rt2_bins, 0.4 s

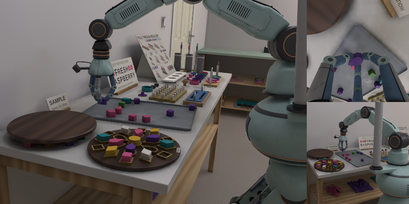R 579 234 67, -1 0 -100, 37 -93 0, 23, tips 0 -20 146, 16 9 147, -17 9 146. Base. Camera -58 1112 365, 41 -87 -27, -89 -44 5

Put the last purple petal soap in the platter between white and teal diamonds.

0 76 176 134 128 127 125 241 128 128 128 128 128 128 128 128 128 128 128 128
